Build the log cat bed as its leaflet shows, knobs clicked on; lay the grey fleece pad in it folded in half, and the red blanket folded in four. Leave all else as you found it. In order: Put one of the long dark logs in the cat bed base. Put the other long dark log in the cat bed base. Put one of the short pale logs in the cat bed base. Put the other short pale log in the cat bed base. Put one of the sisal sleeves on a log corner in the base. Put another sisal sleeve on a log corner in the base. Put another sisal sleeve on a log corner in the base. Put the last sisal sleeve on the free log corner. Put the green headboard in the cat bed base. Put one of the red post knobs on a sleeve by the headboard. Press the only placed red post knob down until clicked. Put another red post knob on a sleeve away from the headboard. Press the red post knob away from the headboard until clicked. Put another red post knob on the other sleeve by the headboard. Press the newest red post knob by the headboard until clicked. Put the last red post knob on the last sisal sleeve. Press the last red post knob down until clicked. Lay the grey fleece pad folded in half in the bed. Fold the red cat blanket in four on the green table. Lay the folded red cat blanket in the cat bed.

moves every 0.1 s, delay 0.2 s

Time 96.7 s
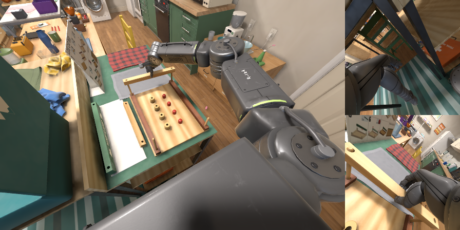C555 R469611404496600503456496590020t513523604i520555606m505555605r492536547l481535543e541550339 L417674218500600500545500411080t513510603i518411604m503410605r489410602l476412586e413573152

R501504500
hold
hold
R501500499
hold
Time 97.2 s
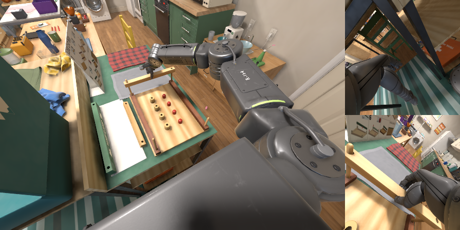C555 R468613404496600502456496590020t513522604i520555606m505555605r492536547l481535543e540551339 L417674218500600500545500411080t513510603i518411604m503410605r489410602l476412586e413573152

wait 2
R501501499501499500500
R501502500
hold
R501503500
R501504499
R501506499
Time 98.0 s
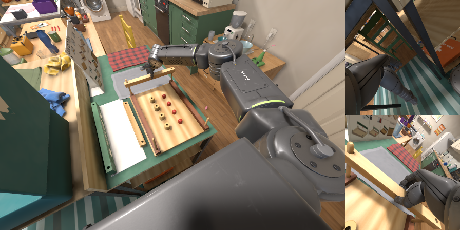C555 R469613404496600503455495589020t513522604i520555606m505555605r492536547l481535543e540552339 L417674218500600500545500411080t513510603i518411604m503410605r489410602l476412586e413573152

R501506499
R501506499
R501506499
R501507499
R501507499m499484493
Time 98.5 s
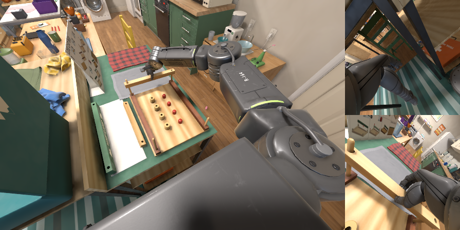C555 R469615404496600503455495589020t513522604i520555606m505555605r492536547l481535543e540553339 L417674218500600500545500411080t513510603i518411604m503410605r489410602l476412586e413573152

R501506499
R501506500
R501506500
R501506500
R501506500
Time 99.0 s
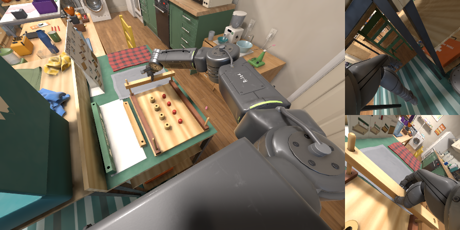C555 R468618404496600503455495589020t513523604i519555606m504555605r492536547l481535543e540554339 L417674218500600500545500411080t513510603i518411604m503410605r489410602l476412586e413573152

R501507500
R501507499
R502508499
R502508499
R501508500
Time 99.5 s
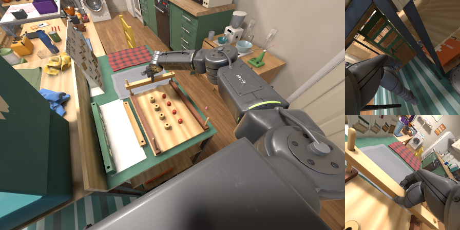C555 R468620404496600503455495589020t513523604i519555606m504555605r492536547l481535543e539556339 L417674218500600500545500411080t513510603i518411604m503410605r489410602l476412586e413573153

R501508500
R501508500
R501508500
R501508500t503534484
R502508499
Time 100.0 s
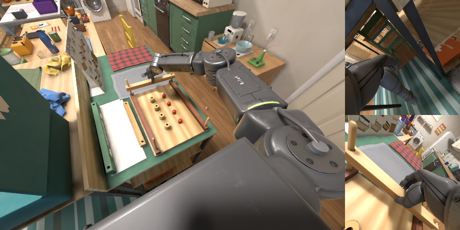C555 R468622404496600503455495589020t513523604i519555606m504555605r492536547l481535543e538557339 L417674218500600500545500411080t513510603i518411604m503410605r489410602l476412586e413573153

R502508499
R502508499
R501507500
R501507500
R501508500
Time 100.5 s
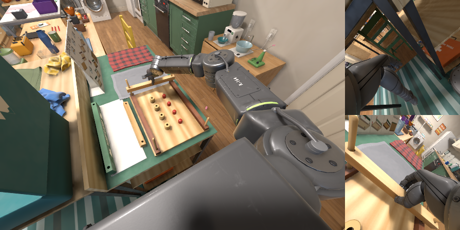C555 R468625404496600503455495589020t513523604i519555606m504555605r492536547l481535543e538559339 L417674218500600500545500411080t513510603i518411604m503410605r489410602l476412586e413573153

R502508500
R502508500
R502508500
R501507500
R501506500
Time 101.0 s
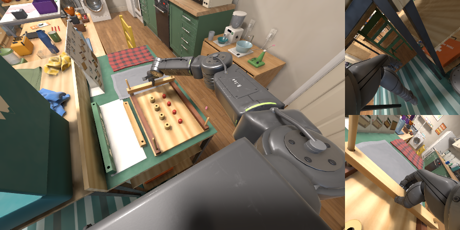C555 R469628404496600503455495589020t513523604i519555606m504555605r492536547l481535543e537560338 L417674218500600500545500411080t513510603i518411604m503410605r489410602l476412586e413573153

R501506500e497498500
R501505500e498497500
R502505499
R502505499
R502505500
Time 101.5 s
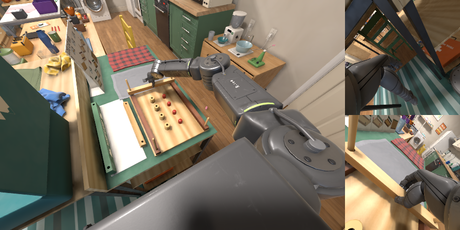C555 R468630404496600503455495589020t513523604i519555606m504555605r492536547l481535543e536561338 L417674218500600500545500411080t513510603i518411604m503410605r489410602l476412586e413573152

R501505500
R501506500
R501506500
R501505500
R501504500
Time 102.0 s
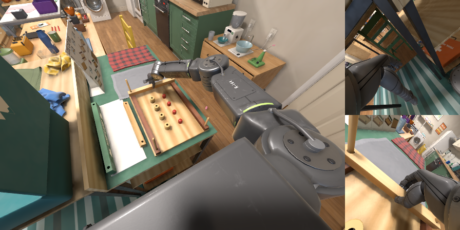C555 R469632404496600503455495589020t513523604i519555606m504555605r492536547l481535543e535562338 L417674218500600500545500411080t513510603i518411604m503410605r489410602l476412586e413573152

hold
R501503499
hold
hold
R501501500 L501501500
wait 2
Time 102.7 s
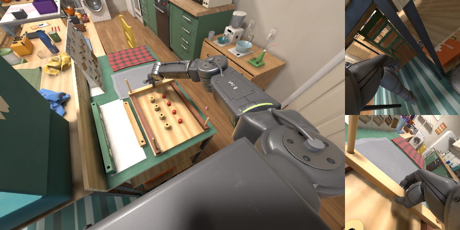C555 R468632404496600503455495589020t513523604i519555606m504555605r492536547l481535543e535563338 L417674218500600500545500411080t513510603i518411604m503410605r489410602l476412586e413573153

hold
R501500500
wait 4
R501501499t501520493i499488496m500490496
Rt500502500i500499500m500499500
Rt500499500i500501500m500501500
Rt500499500i500502500m500502500
R501501500t500499500i500502500m500502500
Rt500498500i500502500m500502500
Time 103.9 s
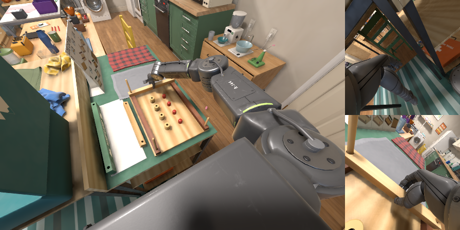C555 R468632404496600503455495589024t513520605i520556606m504556605r492536547l481535543e535562338 L417674218500600500545500411080t513510603i518411604m503410605r489410602l476412586e413573152

Rt500493500i500507500m500507500r500499502l500500501
Rt500489500i500512500m500512500r500498505l501498504
Rt500489500i500513500m500513500r500500504l500499503
Rm501508500r500499503l501498504
Rr500500502l500500503
hold
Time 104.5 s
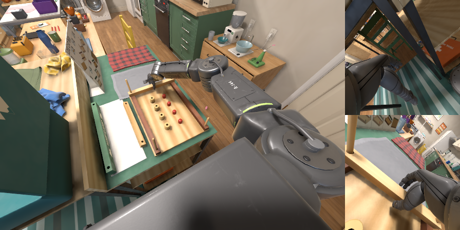C555 R469632404496600503455495589046t513510605i520568606m505569605r492534551l482534546e535562337 L417674218500600500545500411080t513510603i518411604m503410605r489410602l476412586e413573152

Rr500500502l500500501
Rl500500501
Rr500500502
hold
R501499499
R501497499r500500501l501499501
R501491499
R501484499
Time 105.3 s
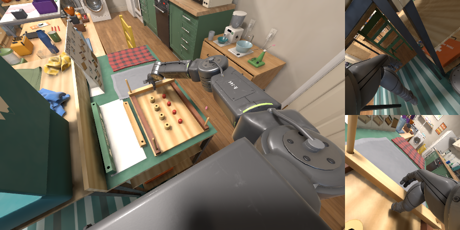C555 R468632404496600503455495589053t512506605i520572606m505572605r492534555l482534549e535562337 L417674218500600500545500411080t513510603i518411604m503410605r489410602l476412586e413573152

R501477499
R502474498
R503475495500498501500
R504479492500497500500
R505484489499493500500
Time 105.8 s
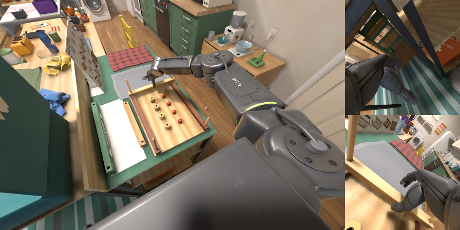C555 R469625404496600503455495589053t512506605i520572606m505572605r492534555l482533550e538559338 L417674218500600500545500411080t513510603i518411604m503410605r489410602l476412586e413573152

R506489486499489499500
R507493481499485499500
R509496476500483499500e525488500
R511498473500481500500
R512499471499480500500
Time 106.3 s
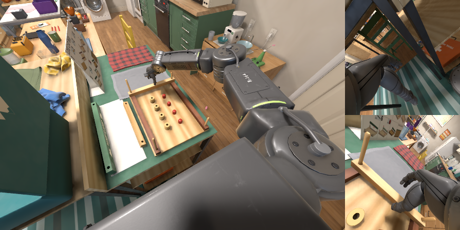C555 R470618399496600502445496584053t513506605i520572606m505572605r492534555l482533550e545554339 L417674218500600500545500411080t513510603i518411604m503410605r489410602l476412586e413573152

R512500470499480499500
R511500470499480499500
R510500470499479499500
R508500470499479499500
R506500471499479499500
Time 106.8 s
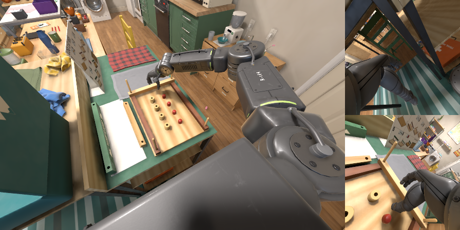C555 R474618387497600501424497565053t513506605i520572606m506572605r492534555l482533550e556552338 L417675218500600500545500411080t513510603i518411604m503410605r489410602l476412586e413574152

R504500472499479499500
R502501473499479499500
R499501473499480499500
R495501472500480499500
R491501471500480499500e497499501
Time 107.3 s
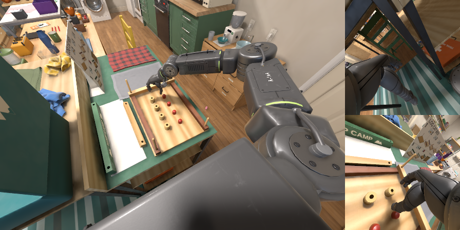C555 R477618375499600500408499539053t513506605i520572606m506572605r492534555l482533550e563552337 L417675218500600500545500411080t513510603i518411604m503410605r489410602l476412586e413574153

R486501469500479500500e493498502
R480501469500479500500e487501503
R475502470500479500500e480505504
R470503472499480500500e475506504
R467503473499480500500
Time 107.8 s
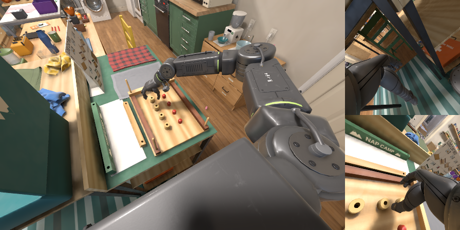C555 R472617363500600500400500509053t513506605i520572606m506572605r492534555l482533550e561553337 L417674218500600500545500411080t513510603i518411604m503410605r489410602l476412586e412573153

R464503473500480500500
R463502473500480501500
R464502474500480501500
R467503476500481501500
R472505479500483500500
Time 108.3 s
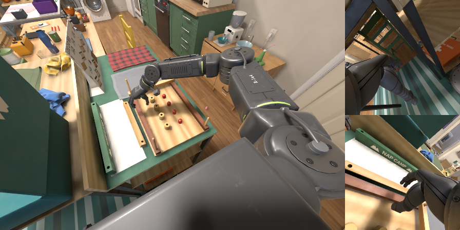C555 R457618351500600500402500479053t513506605i520572606m506572605r492534555l482533550e548557339 L417674218500600500545500411080t513510603i518411604m503410605r489410602l476412586e413573152

R478507483500486500500e472505497
R484509488500489501500e478504497
R489512492500493501500
R493516494
R495519496
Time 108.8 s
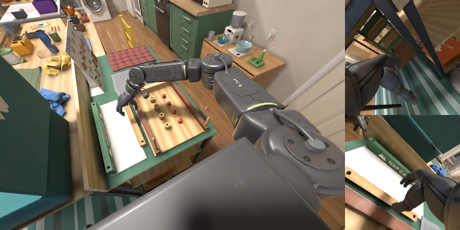C555 R446620343500600499410500456053t513506605i520572606m506572605r492534555l482533550e535561338 L417674218500600500545500411080t513510603i518411604m503410605r489410602l476412586e413573153

R498521498
R499522499
R500522499
R501521499
R501517499
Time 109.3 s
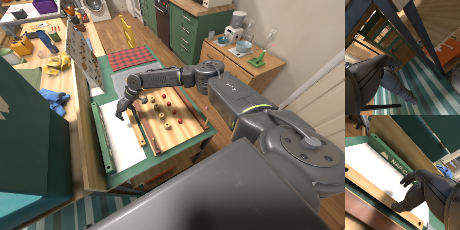C555 R443628342499600499411499454053t513506605i520572606m505572605r492534555l482533550e531566336 L417674218500600500545500411080t513510603i518411604m503410605r489410602l476412586e413573153

R501513500
R501507500
hold
hold
hold
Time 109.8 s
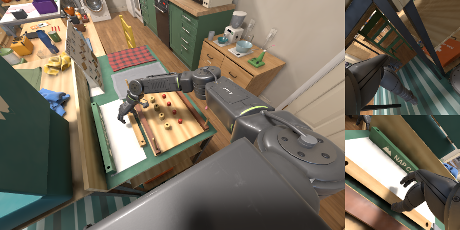C555 R443635342499600499411499454053t513506605i520572606m505572605r492534555l482533550e530570335 L417674218500600500545500411080t513510603i518411604m503410605r489410602l476412586e413573153

R501502500
R501504500
R501506500
R501507500
R501508500
R501508500501500500500
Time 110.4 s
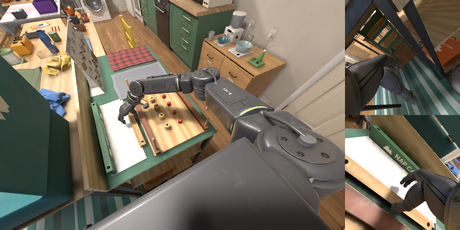C555 R443636342499600499411499454053t513506605i520572606m505572605r492534555l482533550e530570335 L417674218500600500545500411080t513510603i518411604m503410605r489410602l476412586e413573153

R501508500
R501508500
R501508500500500499500
R501508500
R500507499
